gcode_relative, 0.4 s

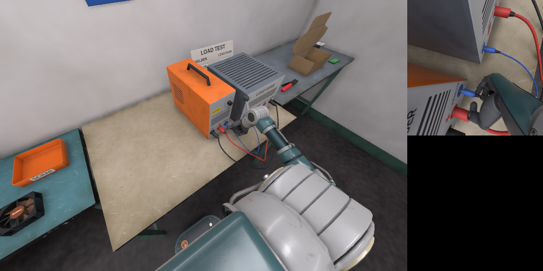R 443 -421 55, 45 61 -65, 5 -74 -67, 9, tips 18 30 106, 18 64 108, 6 44 75, -10 40 66, -21 39 60. Base. Head -32 55. Camera 112 -44 677, 49 -30 -82, -53 -85 0

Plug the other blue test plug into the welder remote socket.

G91 G1 X-2.0 Y-4.8 Z0.4 A0.0 B0.0 C0.9 S9.1
M100 (middle) 0.1 -0.3 -2.0
